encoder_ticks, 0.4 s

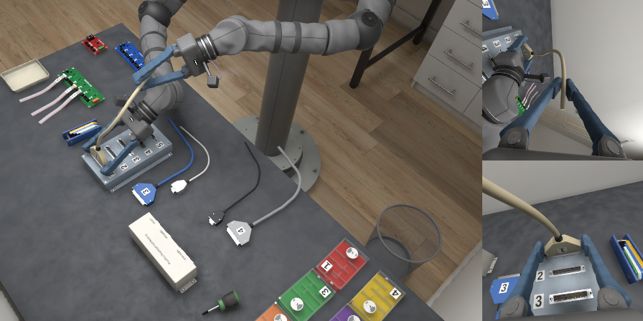R joints 28 38 -31 86 9 -82 -81, 683 -512 56, 65 -62 -44, -70 -72 -1, 80. L joints 78 -13 -83 66 52 -33 -48, 595 -396 278, 44 -83 -34, 16 -30 94, 5. Camera 1351 -134 1073, -58 0 -82, -11 99 8
2366,2484,1695,3024,2150,1111,1124,80,2937,1901,1104,2797,2636,1676,1507,5

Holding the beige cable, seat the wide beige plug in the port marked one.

2358,2504,1703,3079,2163,1088,1111,80,2936,1901,1104,2797,2634,1677,1508,0
